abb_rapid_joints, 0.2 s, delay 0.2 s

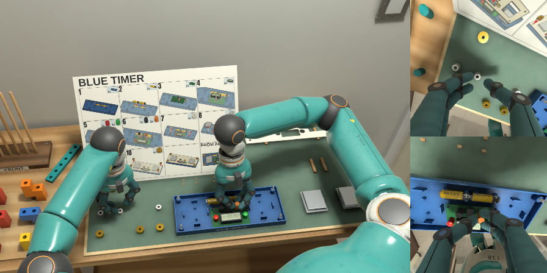R joints 108 54 -58 113 107 -102 -165, 402 -78 51, -20 2 -98, -32 -95 5, 1, tips 0 -9 146, 12 9 147, -12 10 147. L joints 119 59 -75 88 -83 94 -43, 573 161 53, 1 3 -100, -15 -99 -3, 17, tips 0 18 146, 12 -17 147, -12 -17 147. Torso joints 353. Base. Camera -39 353 985, 53 -40 -74, -60 -80 1
T_ROB_R: MoveAbsJ [108.3,53.7,-57.8,112.9,106.7,-102.1,-164.5], vmax, fine, tool0;
T_ROB_R: g_MoveTo 1.1;
T_ROB_R: Set_thumb [0.0,-8.8,145.9];
T_ROB_R: Set_index [11.5,9.0,146.8];
T_ROB_R: Set_middle [-11.5,10.0,146.9];
T_ROB_L: MoveAbsJ [119.0,59.4,-75.2,87.6,-82.5,94.2,-43.5], vmax, fine, tool0;
T_ROB_L: g_MoveTo 17.3;
T_ROB_L: Set_thumb [0.0,17.7,145.8];
T_ROB_L: Set_index [11.5,-16.9,146.9];
T_ROB_L: Set_middle [-11.5,-16.6,146.7];
Set_torso [353.0];
Set_base [0.0,0.0,0.0];

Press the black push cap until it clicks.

T_ROB_R: MoveAbsJ [107.5,53.6,-58.1,113.1,105.8,-101.6,-164.7], vmax, fine, tool0;
T_ROB_R: g_MoveTo 0.0;
T_ROB_R: Set_thumb [0.0,-3.7,143.4];
T_ROB_R: Set_index [11.5,5.4,145.4];
T_ROB_R: Set_middle [-11.5,5.0,145.2];
T_ROB_L: g_MoveTo 16.9;
T_ROB_L: Set_thumb [0.0,18.3,146.3];
T_ROB_L: Set_index [11.5,-17.0,147.0];
T_ROB_L: Set_middle [-11.5,-17.1,146.7];
